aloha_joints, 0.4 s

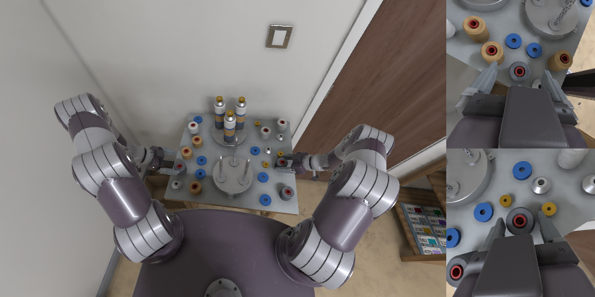R joints 29 56 35 73 -109 -49 22, 471 -234 39, 28 65 -70, 91 -41 -1, 71. L joints 41 52 20 100 -118 -48 10, 388 279 90, 25 -66 -71, -94 -34 -1, 94. Torso joints 795. Base. Camera 13 8 838, 54 6 -84, 12 -99 0
[0.719, 0.909, 0.345, 1.741, -2.058, -0.842, 0.170, 1.00, 0.503, 0.981, 0.611, 1.281, -1.910, -0.849, 0.376, 0.76, 0.795, 0.000, 0.000, 0.000]

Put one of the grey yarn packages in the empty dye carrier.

[0.719, 0.909, 0.345, 1.741, -2.059, -0.842, 0.170, 1.00, 0.502, 1.001, 0.613, 1.265, -1.901, -0.844, 0.366, 0.76, 0.795, 0.000, 0.000, 0.000]
